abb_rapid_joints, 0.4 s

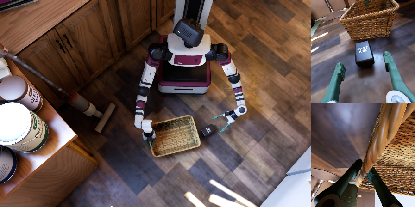R joints 39 22 50 -150 62 -18, 622 -235 104, 48 11 -87, -22 97 0, 7. L joints 9 31 53 -80 68 -104, 455 260 84, 43 -75 -49, -87 -50 0, 100. Torso joints 52. Camera 1020 -202 2190, -32 0 -95, -2 100 1
T_ROB_R: MoveAbsJ [39.0,21.7,49.8,-150.2,61.6,-18.3], vmax, fine, tool0;
T_ROB_R: g_MoveTo 7.2;
T_ROB_L: MoveAbsJ [8.8,31.2,53.5,-80.1,68.3,-104.5], vmax, fine, tool0;
T_ROB_L: g_MoveTo 100.0;
Set_torso [51.9];

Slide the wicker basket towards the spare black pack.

T_ROB_R: MoveAbsJ [40.3,20.2,47.0,-150.1,60.1,-20.1], vmax, fine, tool0;
T_ROB_R: g_MoveTo 47.3;
